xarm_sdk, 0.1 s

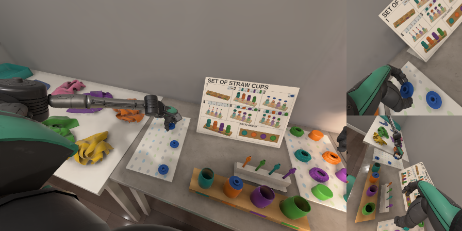R 433 -272 323, 3 0 -100, 38 92 1, 65, tips 15 7 125, 24 87 126, 7 86 125, -10 40 66, -21 39 60. L 499 273 99, 2 0 -100, -100 5 -2, 40, tips 15 -15 124, 23 -70 125, 6 -71 125, -10 -42 58, -22 -41 53. Base. Head 28 42. Camera 80 39 613, 64 34 -69, 46 -89 -1
right.set_servo_cartesian([433.3, -272.2, 323.3, 179.3, 1.8, 157.6])
right.set_gripper_position(573)
right.move_thumb(14.7, 6.7, 124.6)
right.move_index(24.2, 86.6, 125.7)
right.move_middle(6.8, 86.3, 125.3)
right.move_ring(-9.7, 40.3, 66.3)
right.move_little(-20.9, 38.9, 59.8)
left.set_servo_cartesian([498.5, 273.2, 98.9, -178.9, 0.0, -92.6])
left.set_gripper_position(354)
left.move_thumb(14.5, -15.3, 124.1)
left.move_index(23.4, -69.8, 125.0)
left.move_middle(6.4, -70.7, 125.0)
left.move_ring(-10.2, -42.3, 58.1)
left.move_little(-21.7, -41.0, 52.7)
base.move(0.0, 0.0, 0.0)
head.move(27.7, 42.5)

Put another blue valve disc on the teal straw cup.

right.set_servo_cartesian([433.1, -272.1, 322.9, 179.2, 1.8, 157.6])
right.set_gripper_position(574)
right.move_thumb(14.8, 6.5, 124.6)
right.move_index(24.2, 87.3, 125.7)
right.move_middle(6.8, 86.5, 125.3)
right.move_ring(-9.9, 40.6, 65.4)
right.move_little(-20.6, 38.8, 59.7)
left.set_servo_cartesian([470.7, 231.1, 114.1, -179.4, -0.3, -91.1])
left.set_gripper_position(223)
left.move_thumb(14.8, -23.5, 123.2)
left.move_index(22.9, -66.2, 125.0)
left.move_middle(6.3, -67.3, 124.0)
left.move_ring(-10.2, -42.5, 57.8)
left.move_little(-21.5, -41.4, 52.3)
base.move(-0.1, 0.0, 0.0)
